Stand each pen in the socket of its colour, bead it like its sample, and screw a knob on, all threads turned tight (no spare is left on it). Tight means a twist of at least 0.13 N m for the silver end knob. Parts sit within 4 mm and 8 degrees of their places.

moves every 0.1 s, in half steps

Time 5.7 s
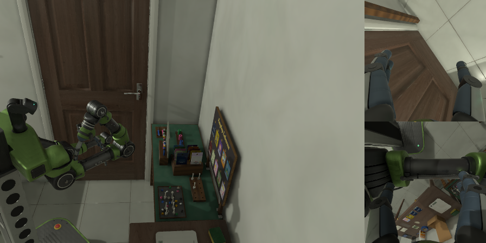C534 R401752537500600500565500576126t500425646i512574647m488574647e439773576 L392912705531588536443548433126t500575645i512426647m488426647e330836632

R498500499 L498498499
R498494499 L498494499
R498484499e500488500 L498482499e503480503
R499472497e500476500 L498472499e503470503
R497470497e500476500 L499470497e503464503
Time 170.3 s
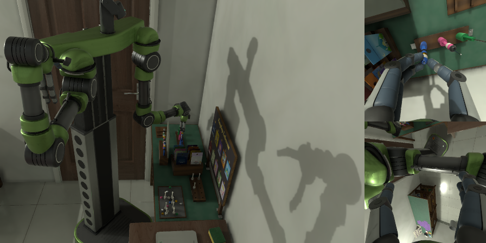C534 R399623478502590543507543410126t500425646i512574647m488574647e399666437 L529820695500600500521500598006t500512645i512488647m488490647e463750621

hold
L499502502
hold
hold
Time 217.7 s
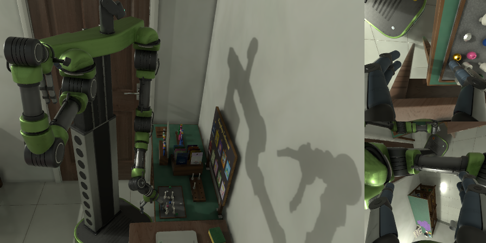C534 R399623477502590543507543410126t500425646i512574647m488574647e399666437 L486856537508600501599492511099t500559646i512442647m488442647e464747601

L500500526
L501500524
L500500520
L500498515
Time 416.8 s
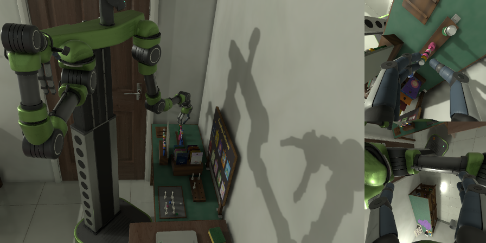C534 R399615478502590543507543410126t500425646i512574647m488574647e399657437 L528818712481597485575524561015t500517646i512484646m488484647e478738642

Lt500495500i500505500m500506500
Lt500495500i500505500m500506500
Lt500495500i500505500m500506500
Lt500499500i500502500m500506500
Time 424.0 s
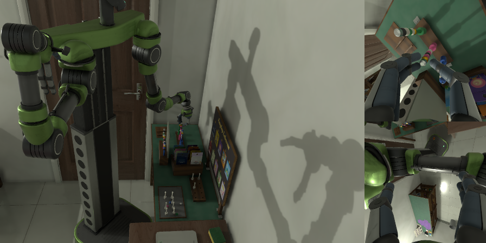C534 R399615478502590543507543410126t500425646i512574647m488574647e399657437 L528818711479597514581525447017t500518646i512483646m488484646e479737644

L502500510501346498500
L500500511501346498500
L500500511501352498500
L499500508501374498500
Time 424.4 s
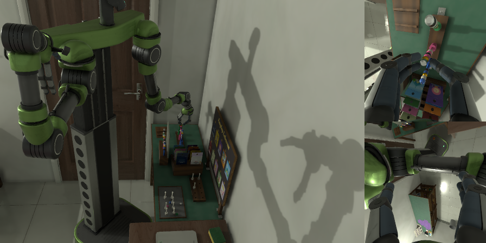C534 R399615478502590543507543410126t500425646i512574647m488574647e399657437 L528818712475597494593526525017t500518646i512483646m488484646e478738643

L499498506501404498500
L500498504501442498500
hold
L499500502
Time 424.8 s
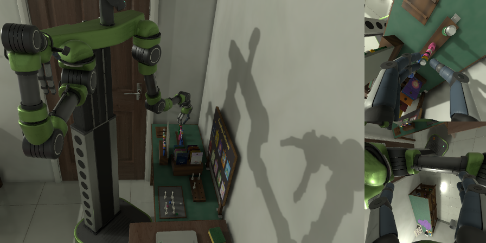C534 R399615478502590543507543410126t500425646i512574647m488574647e399657437 L528818712481597485576525561017t500518646i512483646m488484646e478738642

hold
hold
hold
Lt500494500i500505500m500504500
hold
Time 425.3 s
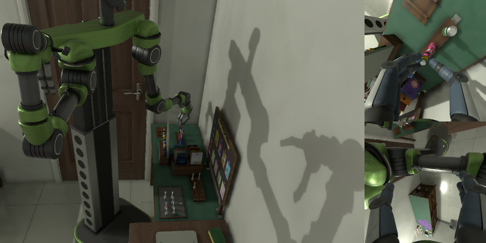C534 R400615478502590543507543410126t500425646i512574647m488574647e399657437 L528818712481597485575525562012t500515646i512485647m488485646e478738642

Lt500494499i500505500m500504500
Lt500494500i500505500m500505500
Lt500495500i500505500
Lt500501500i500505500m500500501
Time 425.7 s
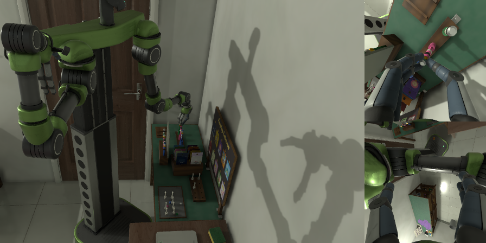C534 R399615478502590543507543410126t500425646i512574647m488574647e399657437 L528818712481597485575525562004t500510646i512490647m488488647e478738642

Li500506500m500499500
Lt500496499i500502499m500503499
Lt500491498i500504498m500505498
Lt500492497
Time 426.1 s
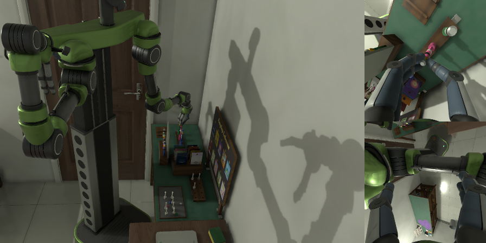C534 R400615478502590543507543410126t500425646i512574647m488574647e399657437 L528818712481597485575525562002t500509646i512491647m488488647e478738642

L500500500500510500500t500493497i500505497m500506498
L500500500500526500500t500493497
L502500496500558500500
L501500494500596500500
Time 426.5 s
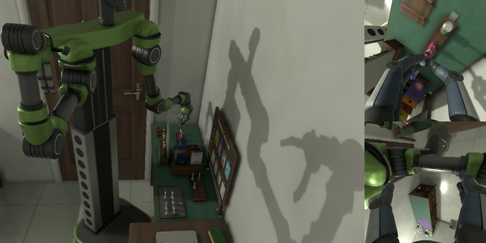C534 R399615478502590543507543410126t500425646i512574647m488574647e399657437 L528818712478597488584525548001t500508645i512491647m488489647e478738642

L501500494500626500500t500493497
L499500493498644499500
L499500493498652499500t500492496i500506498m500507497
L499500493499654497500
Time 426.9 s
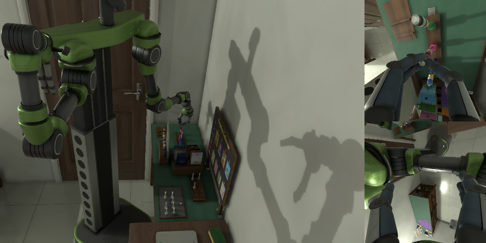C534 R400615478502590543507543410126t500425646i512574647m488574647e399657437 L528818711475597507594526476000t500507645i512492646m488489647e478738643

L497500492499654497500t500492497m500508497
L496498494499654497500t500492497
L493498495498654499500m500507497
L493498497498654499500
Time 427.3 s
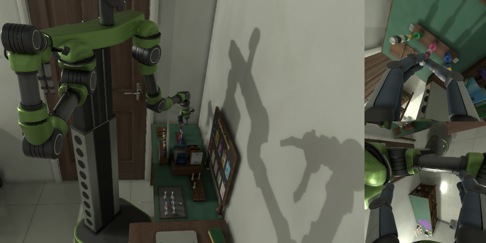C534 R399615478502590543507543410126t500425646i512574647m488574647e399657437 L527818710489597523545525414000t500507645i512492646m488489647e479737644

L492500499497654501500
L491500501497654501500
L490500502499654502500
L490500502499652502500
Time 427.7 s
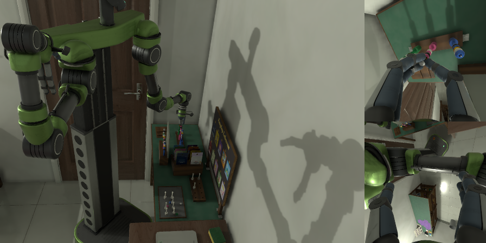C534 R399615478502590543507543410126t500425646i512574647m488574647e399657437 L527818710509597524467525409000t500507645i512492646m488489647e480737645

L489500504499652502500
L491500507497654501500
L492500508499654502500
L494500508499654502500
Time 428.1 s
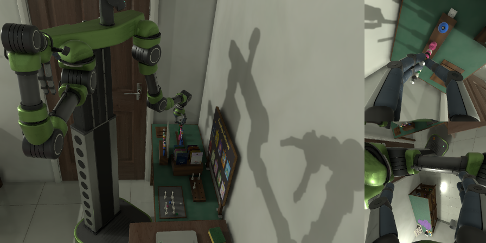C534 R399615478502590543507543410126t500425646i512574647m488574647e399657437 L526818711524597509410525463000t500507645i512492646m488489647e480737645

L496500509499654502500
L498498510499654502500
L501498509501654503500
L502500510501654503500
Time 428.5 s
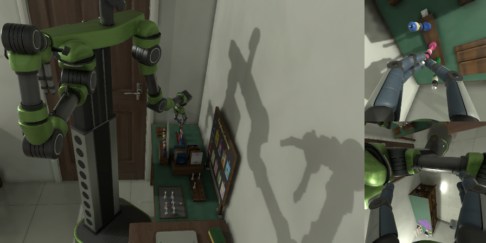C534 R400615478502590543507543410126t500425646i512574647m488574647e399657437 L526818712523597489413525542000t500507645i512493646m488489647e480737644

L503500508502654501500
L505500509502654501500
L504500506502654501500
L507500505502654501500
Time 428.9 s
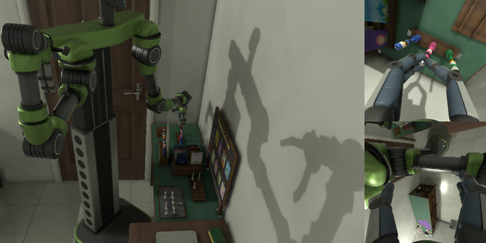C534 R400615478502590543507543410126t500425646i512574647m488574647e399657437 L527818712507597476473525593000t500507645i512493646m488489647e479737643

L505500504502638501500
L505498504503612499500
L502498505501576498500
L500498504501542498500
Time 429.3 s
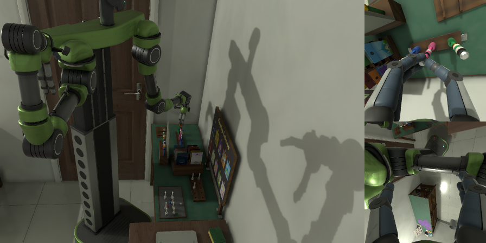C534 R400615478502590543507543410126t500425646i512574647m488574647e399657437 L528818713492597477529524593000t500507645i512493646m488489647e478738642

L499500502
hold
L497500501500502500500t500495498i500503499m500505498
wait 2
Lm500506498
